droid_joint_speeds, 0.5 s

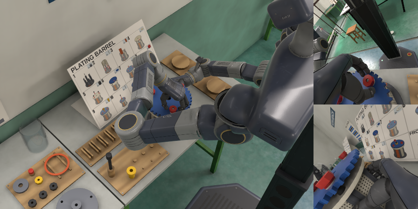R joints 33 23 -46 43 110 -74 -33, 456 -34 85, -39 91 -14, 92 39 0, 86, tips 15 -8 124, 21 93 126, 4 93 126, -13 93 122, -28 91 108. L joints 25 69 -90 79 105 -94 -102, 377 60 179, 0 0 -100, 91 41 0, 35, tips 17 -22 124, 24 -72 125, 6 -72 125, -10 -41 60, -21 -40 54. Torso joints 718. Base. Camera -102 819 1331, 37 -50 -78, -79 -61 2

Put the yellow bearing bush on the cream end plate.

[0.00, 0.00, 0.00, 0.00, 0.00, 0.00, 0.00, 0.25, 0.000, 0.000, 0.000, 0.000, 0.000, 0.000, 0.000, 0.000, 0.000, 0.000, 0.000, 0.000, 0.000, 0.000, 0.000, 0.36, 0.05, 0.05, 0.28, 0.05, 0.08, 0.37, 0.48, -0.001, 0.009, 0.000, 0.000, -0.010, 0.000, 0.001, -0.011, 0.000, 0.000, 0.000, 0.002, -0.001, 0.000, 0.002, 0.001, 0.000, 0.000, 0.000]
